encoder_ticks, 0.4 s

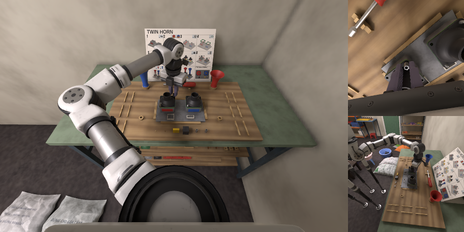R joints -50 94 84 100 85 95 158, 754 3 958, 0 0 -100, -46 -89 0, 16. Torso joints 640. Base. Head 0 52. Camera 245 0 1424, 61 0 -79, 0 -100 0
1474,3115,3006,3185,3017,3127,3843,16,640,0,0,2048,2049,2644

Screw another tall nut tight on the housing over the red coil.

1475,3121,3005,3184,3013,3128,3567,16,639,0,0,2048,2048,2644
